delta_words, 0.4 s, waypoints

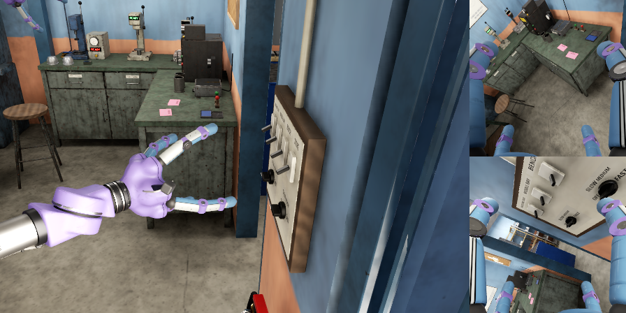R -68 393 707, 73 4 68, -25 95 21, 195, tips 0 -110 179, 109 0 179, 0 109 179, -110 0 179. L -790 144 1607, 26 50 83, 96 -17 -20, 195, tips 0 110 179, 110 0 179, 0 -110 179, -110 0 179. Camera 1677, 2 45 89, 100 -3 0

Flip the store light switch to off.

R left 1 down 38 near 12 tipaway 27 cw 12 tipleft 22t500500500i500500500m500500500r500500500
